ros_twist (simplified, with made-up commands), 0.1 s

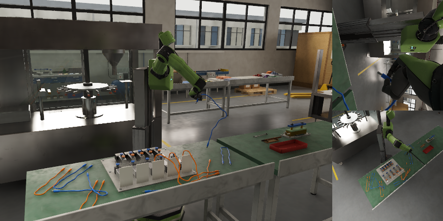R 384 -227 1250, 37 67 -64, -86 51 3, 0, tips 19 36 106, 19 56 107, 7 45 63, -10 43 56. Base. Camera 632 -2085 1629, -25 94 -24, 97 26 1

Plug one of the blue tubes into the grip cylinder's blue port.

twist: {linear: {x: -0.040, y: -0.105, z: -0.164}, angular: {x: 0.07, y: 0.57, z: -0.35}}
gripper: {position: 0.000}
thumb: {thumb_x: 0.000, thumb_y: 0.000, thumb_z: 0.000}
index: {index_x: 0.000, index_y: 0.000, index_z: 0.000}
middle: {middle_x: 0.000, middle_y: 0.000, middle_z: 0.000}
ring: {ring_x: 0.000, ring_y: 0.000, ring_z: 0.000}
cmd_vel: {linear: {x: 0.000, y: 0.000}, angular: {z: 0.00}}
